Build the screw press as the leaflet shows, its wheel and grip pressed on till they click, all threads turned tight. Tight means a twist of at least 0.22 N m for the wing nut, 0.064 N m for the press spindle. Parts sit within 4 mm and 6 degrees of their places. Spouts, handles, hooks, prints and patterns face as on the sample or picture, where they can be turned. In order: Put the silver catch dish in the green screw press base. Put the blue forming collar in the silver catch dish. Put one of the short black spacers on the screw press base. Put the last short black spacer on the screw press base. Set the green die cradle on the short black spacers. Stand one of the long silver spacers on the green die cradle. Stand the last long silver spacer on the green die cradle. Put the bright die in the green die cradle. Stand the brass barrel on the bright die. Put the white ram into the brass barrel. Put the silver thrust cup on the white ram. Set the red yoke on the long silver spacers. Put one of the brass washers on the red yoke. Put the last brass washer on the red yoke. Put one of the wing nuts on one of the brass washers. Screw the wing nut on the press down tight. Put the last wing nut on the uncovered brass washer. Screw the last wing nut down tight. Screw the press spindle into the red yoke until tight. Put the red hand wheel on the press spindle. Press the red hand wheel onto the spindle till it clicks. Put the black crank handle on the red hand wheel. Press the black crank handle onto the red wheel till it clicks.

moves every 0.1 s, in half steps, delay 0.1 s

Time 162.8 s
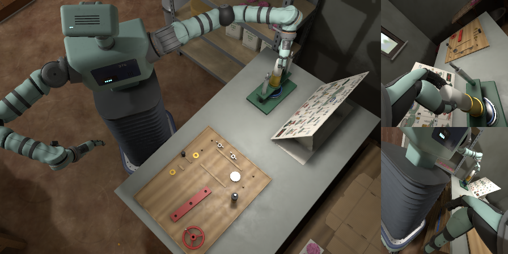C563 R373818383492596526586493551080t513490603i518589604m503590605e293762386 L582799474499600500510500600032t513484604i518439605m503439605e521770521

L498552502
L498548500
L498534500
L498522502
L498512502
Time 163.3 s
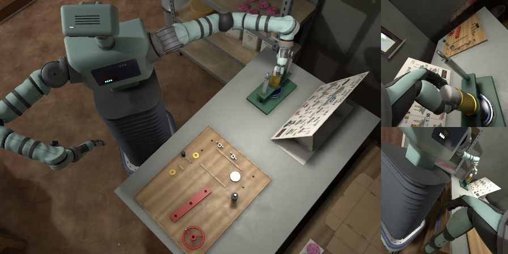C563 R373818383492596526586493551080t513490603i518589604m503590605e293762386 L582812474499600500510500599032t513484604i518439605m503439605e520778520

L498506502
L498502502
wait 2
L498496502t500491499i499506499m501503499
Lt501500500i500501500m500501500
L498496502t500501500i500499500m500499500
L498492502t500501500i500498500m500498500
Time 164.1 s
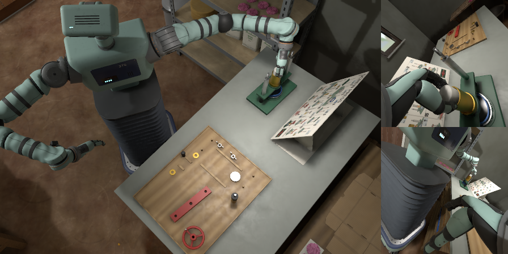C563 R373818383492596526586493551080t513490603i518589604m503590605e293762386 L582814474499600500510500599033t513485604i517439605m503439605e520779520

L498482502t500501500i500497500m500497500
L498470498t500502500i500497500m500497500
L496456480500498500500t500508500i500491500m500492500
L494448455500496500500t500512500i500487500m500487500
L492458429500494500500t500513500i500486500m500486500
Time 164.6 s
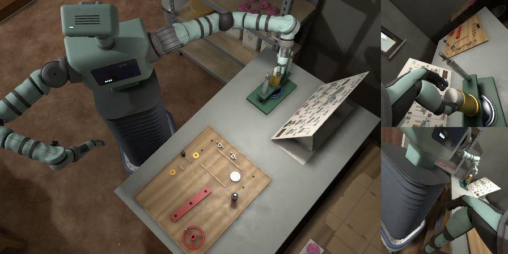C563 R373818383492596525586493551080t513490603i518589604m503590605e293762386 L582809472499600500509500600041t513488604i518434605m503434605e521776520

L490470407500492500500
L489478399498492500500
L485484398498492498500
L479492398498492498500
L473500399498492500500
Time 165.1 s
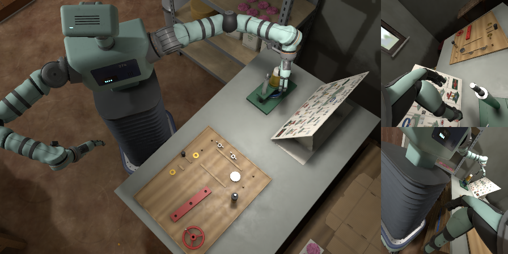C563 R373818383492596526586493551080t513490603i518589604m503590605e293762386 L579802445500600501502499600068t513501604i518420605m503421605e527771510

L464512403498492500500
L458522406498492500500
L451528411498492500500
L449534415498492500500e511496471
L447538419498494498500
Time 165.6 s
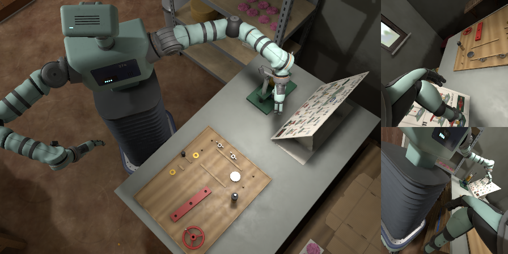C563 R373818383492596526586493551080t513490603i518589604m503590605e293761386 L570807421499600501495499600068t513502604i518420605m503421605e530771503

L445540421498494500500
L443540421498492500500
L443542421498492500500
L442542423498494500500
L442542423498494500500e501552440
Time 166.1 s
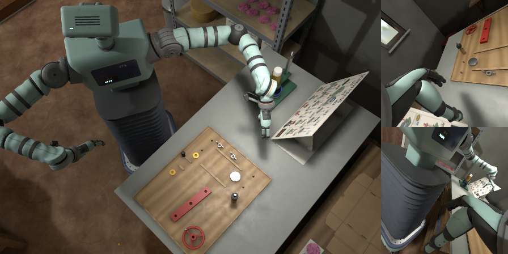C563 R373818383492596525586493551080t513490603i518589604m503590605e293762386 L556818399500600501488499599068t513502604i518420605m503421605e533771491

L442544423498494500500e496562435
L440546423498494500500e490562433
L440546427498494500500e484560430
L442548429498492500500
L446550431498494498500
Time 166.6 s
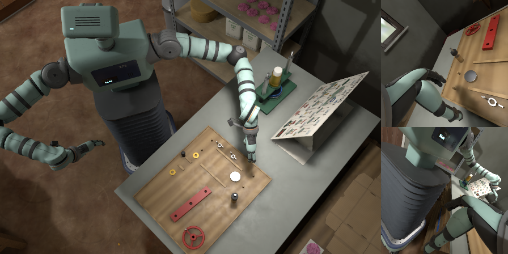C563 R373818383492596525586493551080t513490603i518589604m503590605e293762386 L541832378500600501482499598068t513502604i518420605m503421605e532786474

L451552438498494498500
L462550453
L473544468500496500500
L483534483
L493520493
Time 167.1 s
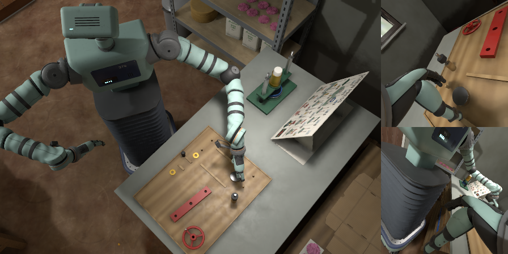C563 R373818383492596526586493551080t513490603i518589604m503590605e293762386 L529847362500600501476499597068t513502604i518420605m503421605e524799458

L496508500
hold
L500498502
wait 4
L502496502
hold
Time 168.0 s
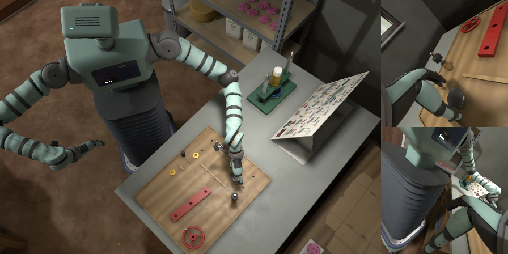C563 R373818383492596526586493551080t513490603i518589604m503590605e293762386 L528849361500600501476499597068t513502604i518420605m503421605e523800458

hold
hold
L500506502t500495500i500505500m500504500
L500516502498500500500i500503500m500502500
L498526502t500498500i500501500m500502500
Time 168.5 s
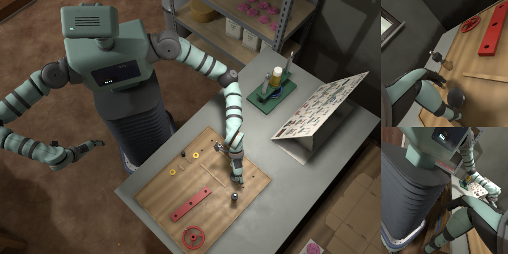C563 R373818383492596526586493551080t513490603i518589604m503590605e293762386 L529851361500600501476500597064t513500605i518423605m503422605e523800457

L498530502t500497500i500501500m500501500
L500524502t500491500i500506500m500504500
L500514502t500497500i500501500m500501500
L500504502t500501500i500501500m500501500
Li500498500
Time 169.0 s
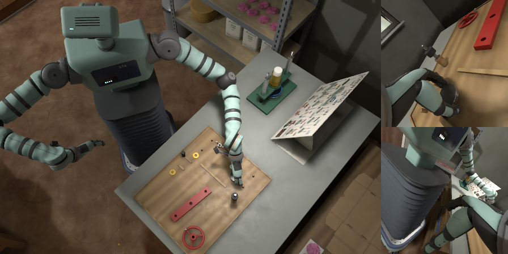C563 R373818383492596526586493551080t513490603i518589604m503590605e293762386 L529857361500600500476500597054t513493605i518426606m503425605e521803457

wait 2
Lt500497500i500502500m500503500
Lt500495500i500504500m500505500
Li500504500m500505500
Lt500495500i500504500m500505500
Lt500496500i500504500m500505500
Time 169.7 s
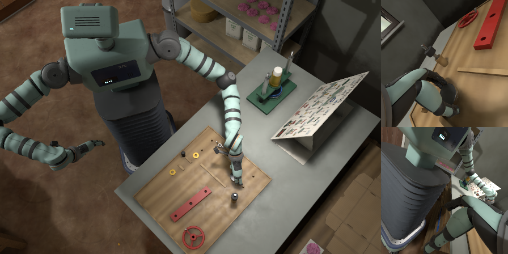C563 R373818383492596526586493551080t513490603i518589604m503590605e293762386 L529857361500600500476500597049t513492605i518429605m503430605e521804457

Lt500496500i500505500m500505500
Lt499496500i500505500m500505500
Lt499501500i500505500m500500501
Lt500498500i500501500m500501500
Lt501492499i500503499m500502499
Lt501487498i500505499m500504499
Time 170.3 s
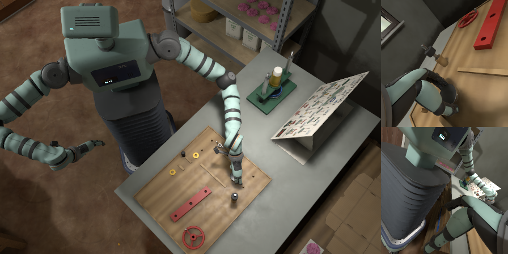C563 R373818383492596526586493551080t513490603i518589604m503590605e293762386 L529857361500600500476500597044t513490605i518434606m503433606e521804457

Lt501487498i500507499
Lt501487498i500508499m500505499
L498490502i499509499m500506499
L500482504
L505466510
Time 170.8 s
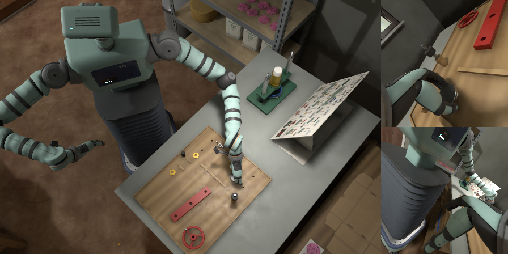C563 R373818383492596526586493551080t513490603i518589604m503590605e293762386 L529856361500600500476500597041t513488604i518434605m503434605e521803458

L512452519
L528444545
L544444566
L554444577500502500500
L557446581
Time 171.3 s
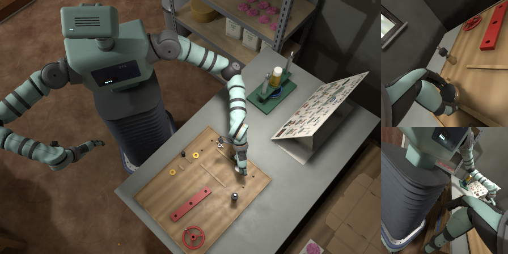C563 R373818383492596526586493551080t513490603i518589604m503590605e293762386 L537844372501600500476501597041t513488604i517434605m503434605e529793471

L557446583500502502500
L555448583
L555448583500502500500e508440569
L555448583e502440564
L553448585502502500500
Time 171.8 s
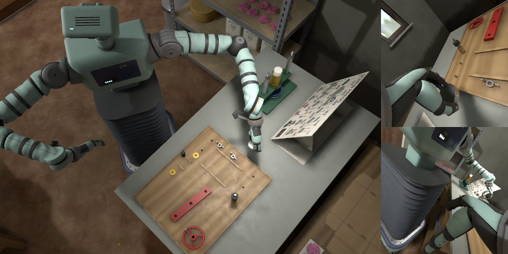C563 R373818383492596526586493551080t513490603i518589604m503590605e293762386 L551832392500600499478501597041t514488604i517434605m503434605e533779487

L553450585502502500500
L553450585t499487498m501505499
L553450587500502500500
L551450589
L548452591
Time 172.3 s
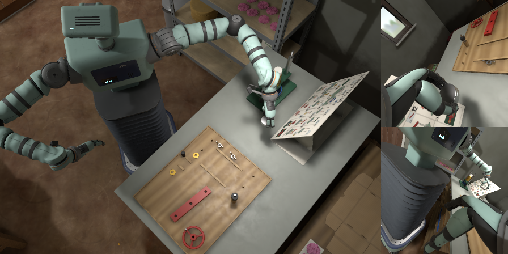C563 R373818383492596526586493551080t513490603i518589604m503590605e293762386 L565819415500600499480501598041t513488604i517434605m503434605e530766504

L544454592502502498500
L540454596
L536456599
L529458603500502500500
L521462604
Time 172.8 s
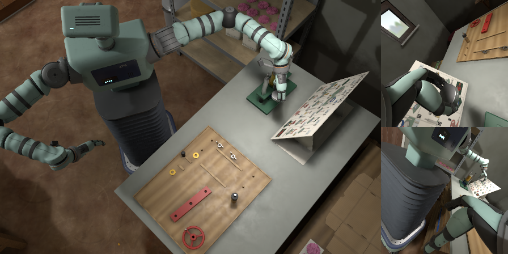C563 R373818383492596526586493551080t513490603i518589604m503590605e293762386 L577807440500600499481501598041t512488604i518434605m503434605e525768516

L515466608
L511476607502502500500t502487499
L507492601
L505516579
L503534554
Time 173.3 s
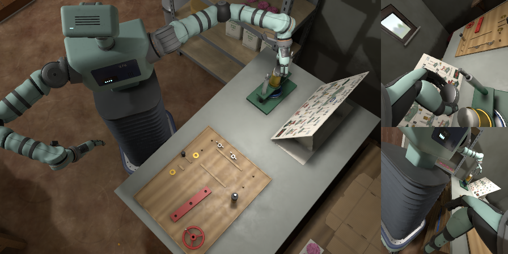C563 R373818383492596526586493551080t513490603i518589604m503590605e293762386 L581801470500600499484501599041t513488605i518434605m503434605e517770527

L501532530
L499520512500502500500
L498510504
hold
hold
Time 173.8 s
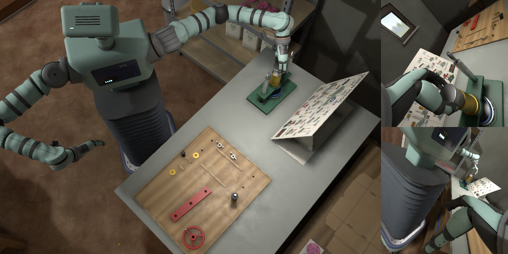C563 R373818383492596526586493551080t513490603i518589604m503590605e293762386 L582808475500600499485501599041t513488605i518434605m503434605e516774528

hold
hold
hold
L496494502
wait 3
L500498500498500500500
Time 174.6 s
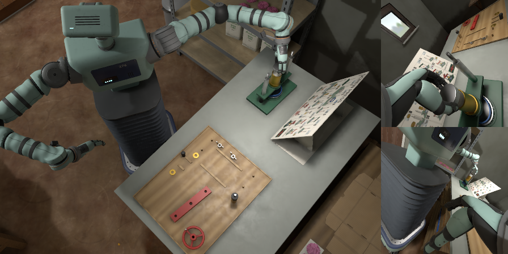C563 R373818383492596526586493551080t513490603i518589604m503590605e293762386 L582807475500600499485501599041t513488605i518434605m503434605e515773528

L502502498496500502500
L500502500
L498500502
L498502502
L498504502
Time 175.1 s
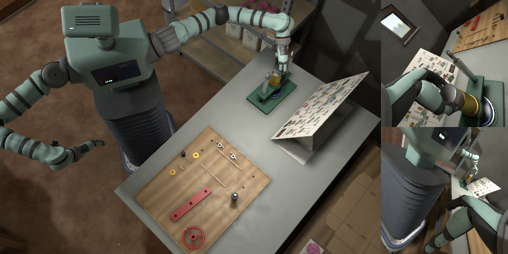C563 R373818383492596526586493551080t513490603i518589604m503590605e293762386 L582809475499600497485503599041t513488605i518434605m503434605e516775527

L496504502
L496504502
L498504500
L498504500t500487498i500508499
hold
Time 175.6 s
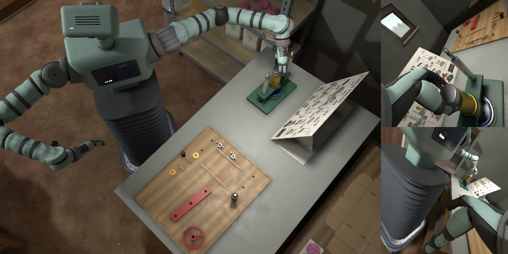C563 R373818383492596526586493551080t513490603i518589604m503590605e293762386 L582811475499600497485502599041t513488605i518434605m503434605e516776527

hold
hold
Le499524492
Le500546482
Le500552476
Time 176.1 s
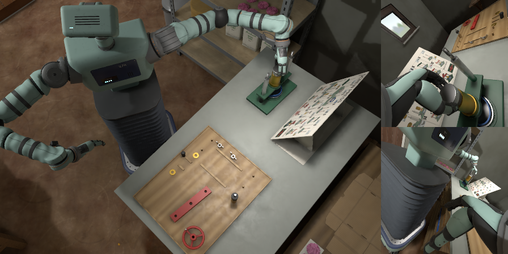C563 R373818383492596526586493551080t513490603i518589604m503590605e293762386 L582811474499600497485503599041t513488605i518434605m503434605e516778527

Le502548472
Le502534478
hold
hold
hold
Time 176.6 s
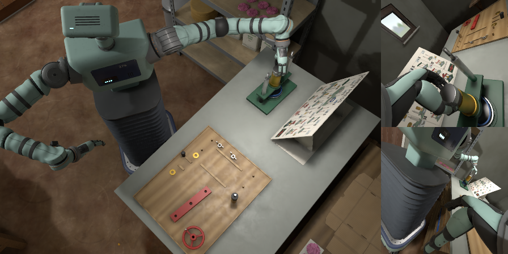C563 R373818383492596526586493551080t513490603i518589604m503590605e293762386 L582811474499600497484503599041t513488605i518434605m503434605e516788521

L498496502t500494500i500504500m500502500
Lt500501500i500501500m500501500
L498494502i500499500m500499500
L498492502t500501500i500498500m500498500
L498482502t500501500i500497500m500497500
L498468500t500502500i500497500m500497500
L494446495500496500500t500507500i500493500m500492500
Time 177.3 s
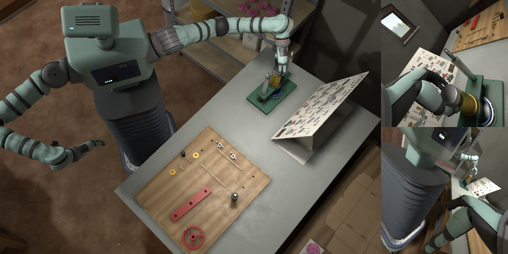C563 R373818383492596526586493551080t513490603i518589604m503590605e293762386 L582810475499600497485502599045t513490605i518432605m503432606e516787522

L487424487500494500500
L475420466500492500500
L463426445500492498500
L454446428500492500500
L449466419500490500500
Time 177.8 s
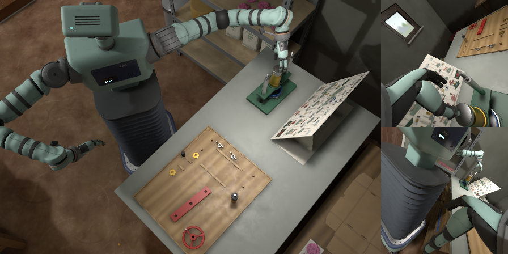C563 R373818383492596526586493551080t513490603i518589604m503590605e293762386 L576791465500600498478502598059t513497605i518425605m503424606e518776524

L445486415500490500500e507500491
L443502413498492502500
L445514413498492500500
L447524413498492500500
L449532415498492500500
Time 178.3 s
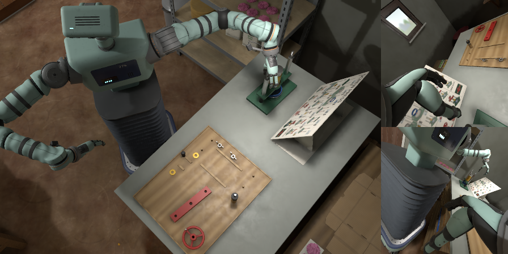C563 R373818383492596526586493551080t513490603i518589604m503590605e293762386 L563790443501600499470501596060t513497605i518425605m503424606e520775521

L451538417498492500500
L451544419498492500500
L453546420500492500500
L453548420500492500500
L455550422498492500500e525494444
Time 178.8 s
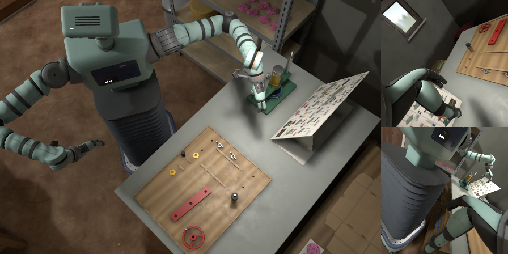C563 R373818383492596525586493551080t513490603i518589604m503590605e293762386 L550802420501600500463501593060t513497605i518425605m503424606e526773512

L454552424498492500500e526494436
L452552424498492500500e524498428
L452554424498492502500e521518424
L452548424498492500500e511546415
L450546423498492500500
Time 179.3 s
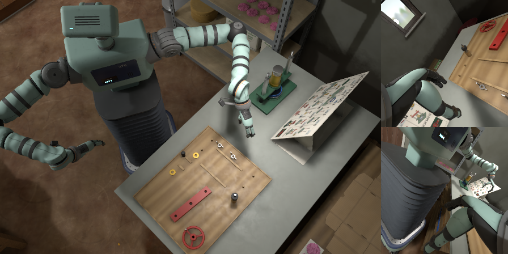C563 R373818383492596525586493551080t513490603i518589604m503590605e293762386 L537817399500600500456500590060t513497605i518425605m503424606e533772494

L447542421498494500500
L441542421500494500500
L439536420500494500500
L437532422498494500500
L434530424498492500500
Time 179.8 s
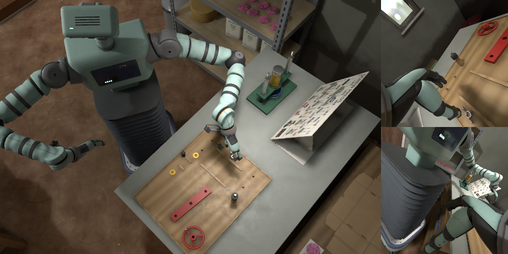C563 R373818383492596525586493551080t513490603i518589604m503590605e293762386 L523829377500600500449500586060t513497605i518425605m503424606e530790470

L430524424500492500500
L428520425500494498500
L426516427498494498500
L426514427498494500500
L426514429500494500500
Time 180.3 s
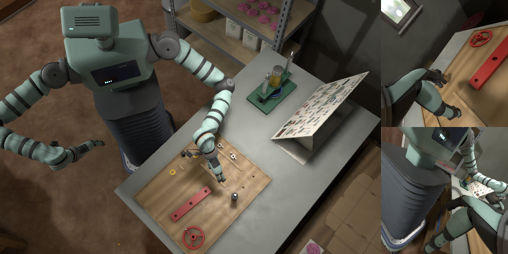C563 R373818383492596526586493551080t513490603i518589604m503590605e293762386 L502837354500600500443500582060t513497605i518425605m503424606e513803440

L426516429500494500500
L429520434498494500500
L435524438498494500500
L448526451
L463528467500496500500
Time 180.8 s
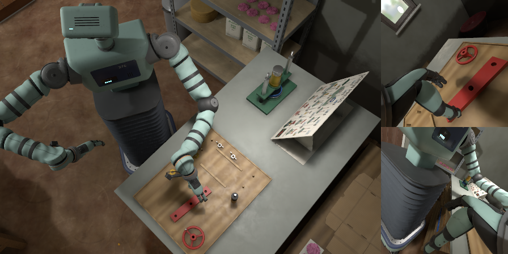C563 R373818383492596526586493551080t513490603i518589604m503590605e293762386 L484843336501600500439500579060t513497605i518425605m503424606e498804424

L478526480
L491518491
L498506500
L502500502
hold
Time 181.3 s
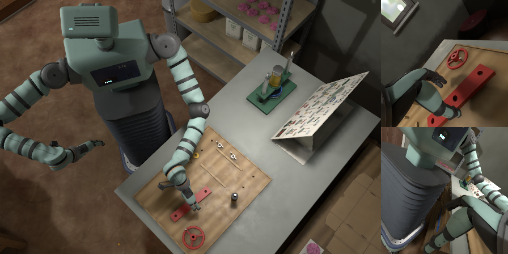C563 R372818383493596526586493551080t513490603i518589604m503590605e293762386 L478849330501600501437500578060t513497605i518425605m503424606e490804419

hold
hold
hold
L502498504
L504498504
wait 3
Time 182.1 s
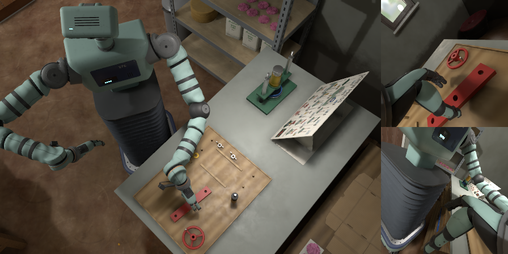C563 R373818383493596526586493551080t513490603i518589604m503590605e293762386 L478849330501600501437500578060t513497605i518425605m503424606e491804419

L500506502498500502500t500496500i499505500m500505500
L500516504
L500526504t500496500i500505500m500505500
L500532504t500496500m500503500
L500526504t500498500m500501500
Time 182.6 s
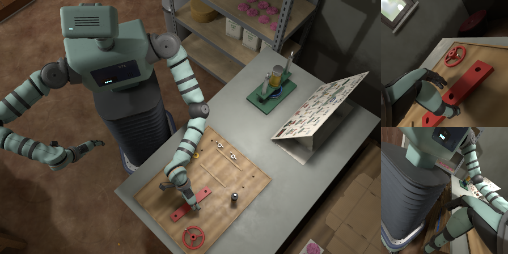C563 R373818383493596526586493551080t513490603i518589604m503590605e293762386 L478855331500600500437500578050t513493605i518430605m503429606e489805420

L500516502t500494500i500504500m500503500
L500506502t500501500i499500500m500501500
Lt500496500i500503500m500502500
Lt500501500i500499500m500499500
Li500499500
Lt500498500i500503500m500503500
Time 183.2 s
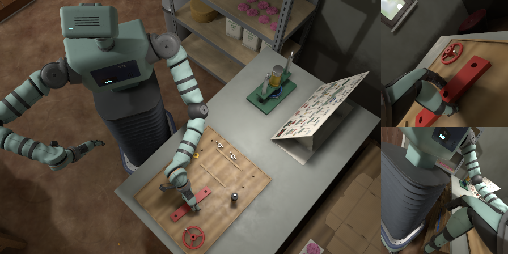C563 R372818383493596526586493551080t513490603i518589604m503590605e293762386 L478857331500600500437500578046t513490605i518432605m503431606e489806420

Lt500495500i500505500m500505500
Lm500505500
Lt500496500i500505500m500506500
Lt500496500i500505500m500506500
Lt500495500i500505500m500506500
Li500500499m500501500
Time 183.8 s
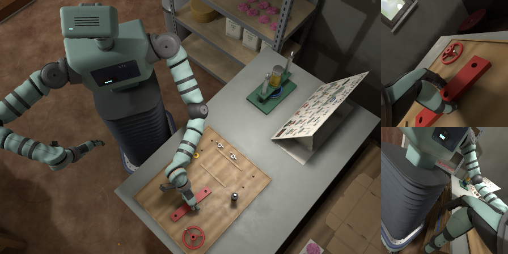C563 R372818383493596526586493551080t513490603i518589604m503590605e293762386 L478857331500600500437500578034t513485605i518438606m503438606e489806420

Lt500492499i500505499m500503499
Lt501484497i500510498m500505498
Lt501478494i499515497m500508497
hold
L500490502t502477493i499516496m501510497
L502482504
L505466508e516490501
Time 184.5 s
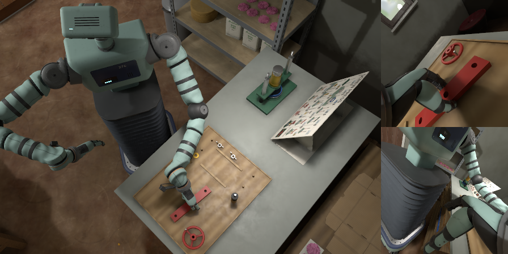C563 R373818383493596526586493551080t513490603i518589604m503590605e293762386 L478856331500600500437500578030t513483605i517440605m504440605e489806420

L512454519
L533446541
L549444562500498500500
L558446573
L562448576e563498560
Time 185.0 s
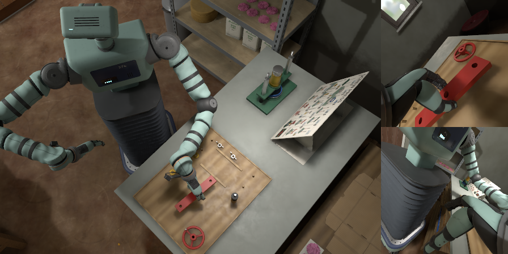C563 R373818383493596526586493551080t513490603i518589604m503590605e293761386 L487843343500600499437501577030t513483605i517441605m504440605e502807431

L562448576500498500500e561490562
L560450575e557486561
L562450576502498500500
L564452576
L566454574
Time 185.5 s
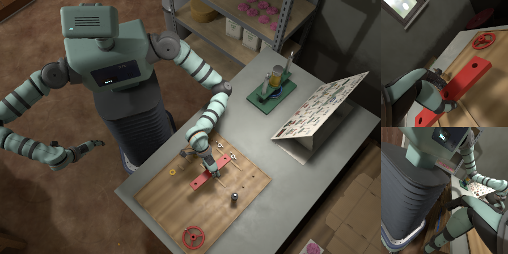C563 R373818383493596526586493551080t513490603i518589604m503590605e293762386 L504831363500600499436501577030t513483604i517441605m504440605e518803449

L568456574
L568456574500498500500
L570458574
L572458573502498500500
L572460573
